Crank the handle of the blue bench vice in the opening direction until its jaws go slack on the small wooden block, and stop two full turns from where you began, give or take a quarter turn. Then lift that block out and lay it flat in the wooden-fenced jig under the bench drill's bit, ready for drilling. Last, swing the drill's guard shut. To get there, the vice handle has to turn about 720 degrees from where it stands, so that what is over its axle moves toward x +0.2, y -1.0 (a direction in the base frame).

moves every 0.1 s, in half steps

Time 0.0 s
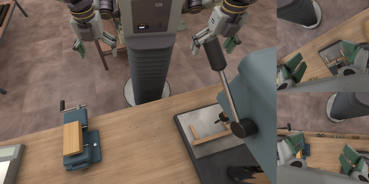C560 R459590347500600500600500505112e384550412 L564591346500600500600500505112e638550413

R500498503 L500498503
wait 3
R490506502498512499463
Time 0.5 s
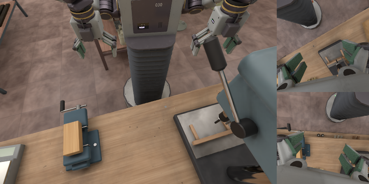C560 R459590347500600500600500505112e384550412 L564591346500600500600500505112e638550413

R477516502497524497500
R463528500493540496500e467542511
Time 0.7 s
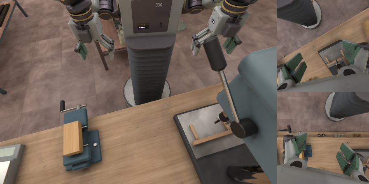C560 R457592346501600499600499496088e382552414 L564591346500600500600500505112e638550413

R453534499491552495500
R449538498491560492500e459560520
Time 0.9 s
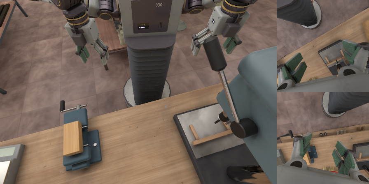C560 R452596346502600495597497478075e378558416 L564591346500600500600500505112e638550413

R448538499491562492500e459564523
R450538499491562495500
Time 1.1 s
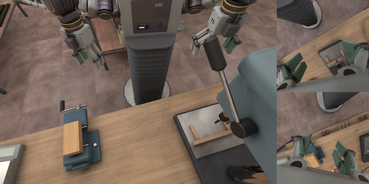C560 R446600345504600491590492456075e373565419 L564591346500600500600500505112e638550413

R454536497491562495500
R459534499491562495500
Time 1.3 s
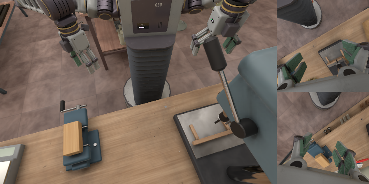C560 R441605345504599487577489437075e369570422 L564590346500600500600500505112e638550413

R457534500491562492500
R443542498492558491500
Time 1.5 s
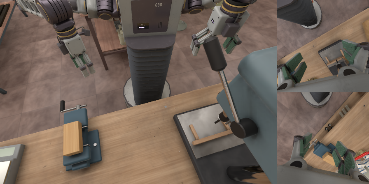C560 R437608344503598483560485422075e367576425 L564591346500600500600500504112e638550413

R429554496492556488500
R428558498492556485500
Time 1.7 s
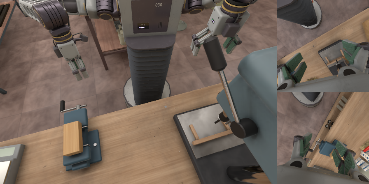C560 R429614344504598479542480412075e364584430 L564591346500600500600500505112e638550413

R433554497492560482500
R440546498493560483500
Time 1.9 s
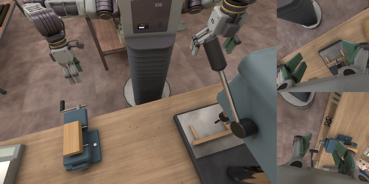C560 R421621343506597475520475405075e362593436 L563591346500600500600500505112e638550413

R444544497493560483500
R447542496493558481500
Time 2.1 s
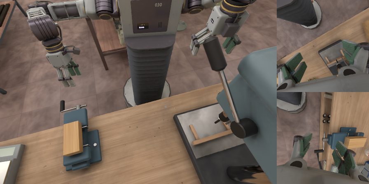C560 R415626342506596472497472404075e361600441 L563590346500600500600500505112e638550413

R446542498493558478500
R443544498493558478500
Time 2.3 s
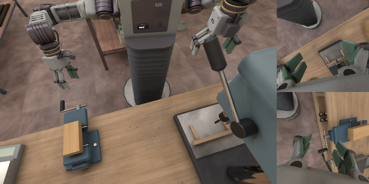C560 R409631342508594468474471408075e361607446 L564591346500600500600500505112e638550413

R439548497494560476500e507556546
R439548497495558475500e510554543
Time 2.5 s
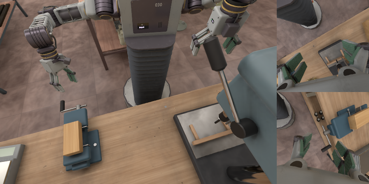C560 R402636341509593464452472417075e362613452 L564591346500600500600500505112e638550413

R442546497495558472500
R446544498495556472500e510524540
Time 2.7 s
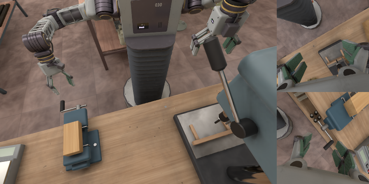C560 R396642341511591461432478430075e363618456 L563591346500600500600500505112e638550413

R450538499497554470500
R450536499497554470500
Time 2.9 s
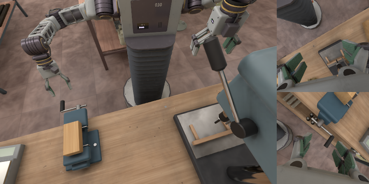C560 R390646340512590457418485445075e364621461 L563590346500600500600500505112e638550413

R454534497497550473500
R464526498499538480500e508520515
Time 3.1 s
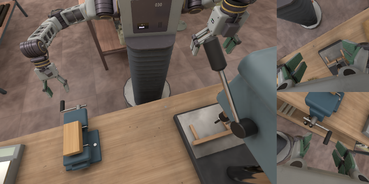C560 R385650340513588454408494462075e365623464 L564591346500600500600500505112e638550413

R476516500499526486500
R490506502
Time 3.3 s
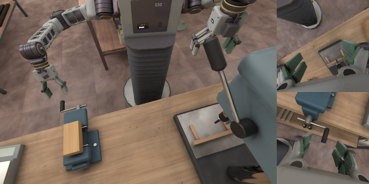C560 R382653340514587453404500471075e366625465 L563591346500600500600500505112e638550413

R499500502498504499500
hold
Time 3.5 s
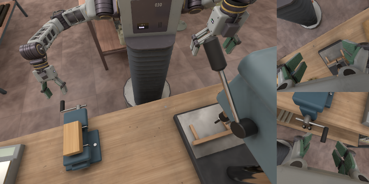C560 R381653339514587452404500473075e367625466 L563591346500600500600500504112e638550413

R503496503
hold
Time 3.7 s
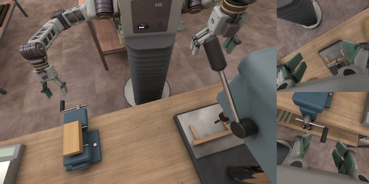C560 R381653340514587452404500473075e367625466 L564591346500600500600500505112e638550413

hold
R503494503
R505492504
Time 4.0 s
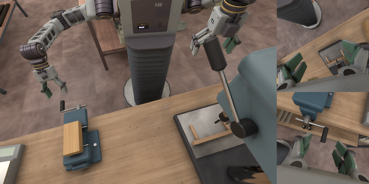C560 R381653340514587452404500473075e367625466 L563591346500600500600500505112e638550413

hold
hold
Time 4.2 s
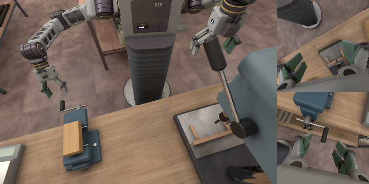C560 R382653340513587452404500473075e367625466 L564591346500600500600500505112e638550413

hold
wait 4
R502512491500500500483e492480488
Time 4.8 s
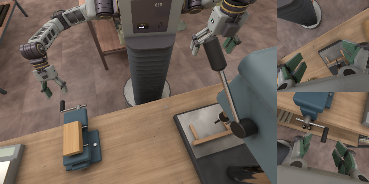C560 R382653340514587452404500473075e367625466 L563591346500600500600500505112e638550413

R501530477e485460481
R502544467e480442472
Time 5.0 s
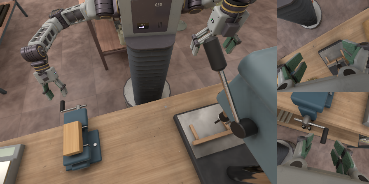C560 R382656337514587452404500473059e365622464 L564590346500600500600500505112e638550413

R503550463500500500479e481442464
R505548467e485450463
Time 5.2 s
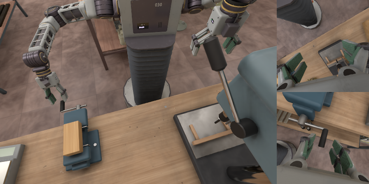C560 R382662333514587452404500473050e363615461 L563591346500600500600500505112e638550413

R504540474e488456468
R506534481e491462471
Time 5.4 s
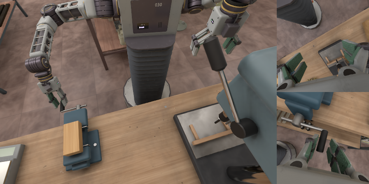C560 R382667330514587452404500473038e362611458 L563591346500600500600500504112e638550413

R506528487e494470471
R507514492
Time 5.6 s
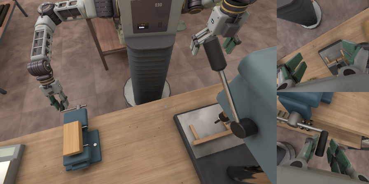C560 R383670328514587452404500473038e361608455 L563591346500600500600500504112e638550413

hold
hold
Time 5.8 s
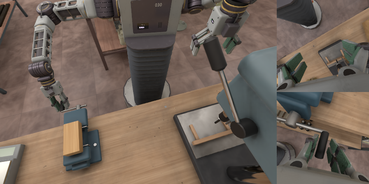C560 R383671327514587452404500473038e361607454 L564591346500600500600500505112e638550413

R500496503499500502474
hold
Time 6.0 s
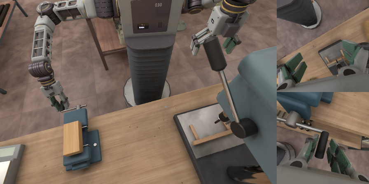C560 R383671327514587452404500473034e361607455 L564591346500600500600500505112e638550413

hold
hold
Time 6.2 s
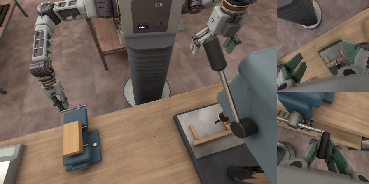C560 R384671328514587452404500472022e361607455 L564591346500600500600500505112e638550413

hold
R494496500
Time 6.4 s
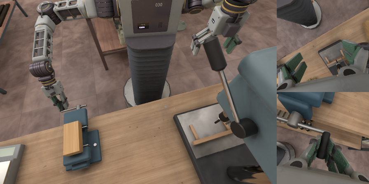C560 R384671328514587452404500472022e361607455 L564591346500600500600500505112e638550413

hold
hold
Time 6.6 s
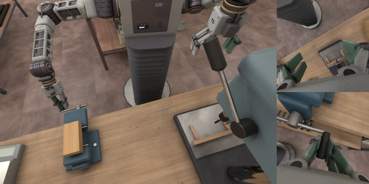C560 R384671328514587452404500472022e361607455 L564591346500600500600500504112e638550413

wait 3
R499512502500500500500
R503530503
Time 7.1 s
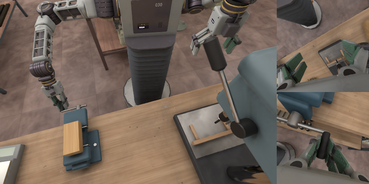C560 R384671328514586452404500472022e361607455 L564591346500600500600500504112e638550413

R513554506e497484482
R523568510e497480476
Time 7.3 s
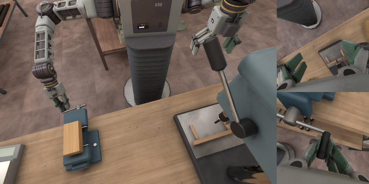C560 R384677328514586451404500472021e361606454 L563590346500600500600500504112e638550413

R542572516e497480473
R557566520
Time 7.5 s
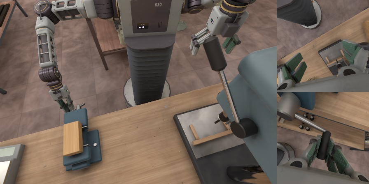C560 R388685328514586451404501473022e361604451 L563591346500600500600500504112e638550413

R574552525
R593536531 L505496504
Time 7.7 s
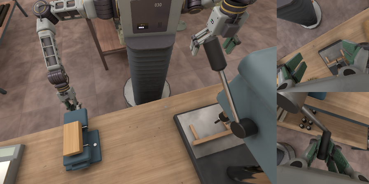C560 R394692330513587452404500474021e361603448 L563591346500600500600500505112e638550413

R609512534
R613486535
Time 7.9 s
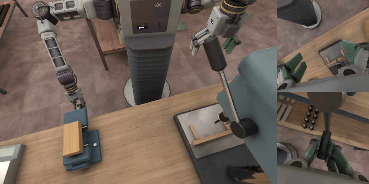C560 R404695333513587453404501474021e361603446 L563591346500600500600500505112e638550413

R610458532
R597438529
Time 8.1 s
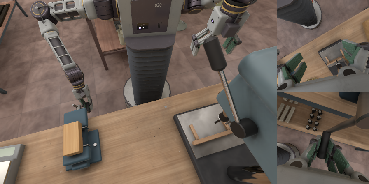C560 R415692336513587453404500473022e361603445 L564590346500600500600500505112e638550413

R578420523
R561408519
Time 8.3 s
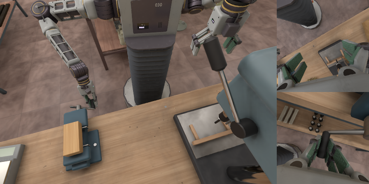C560 R423685338513587452404500473022e361602445 L564590346500600500600500504112e638550413

R539398510
R517390504
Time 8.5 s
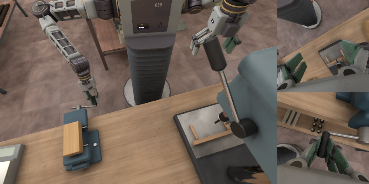C560 R427675340514587453404500473022e361602446 L563590346500600500600500504112e638550413

R490390496 L505498504
R465394488
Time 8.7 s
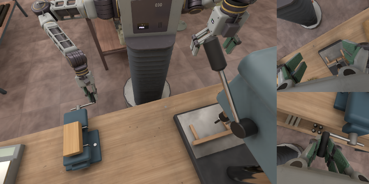C560 R427664340515587454404501472022e361602449 L564590346500600500600500505112e638550413

R439410481
R416426475
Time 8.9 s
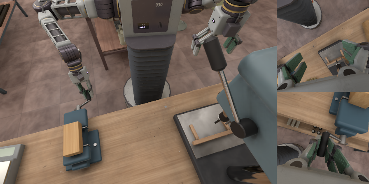C560 R423654339516587454404502472022e361602451 L564590346499600500600501505112e638550413

R396454467e502510515
R386482464e501510511 L494498500
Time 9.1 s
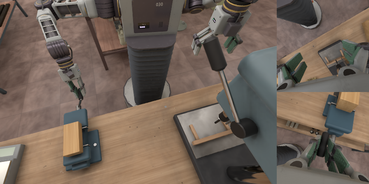C560 R414648336516587452404502472022e361603454 L565590347499600500600501505112e638550413

R386512467e502508504
R389538466
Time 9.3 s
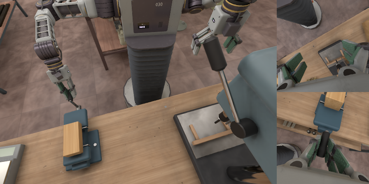C560 R402648333515586452404501472022e361604456 L564590347499600500600501504112e638550413

R407558472
R423574478 L502498501
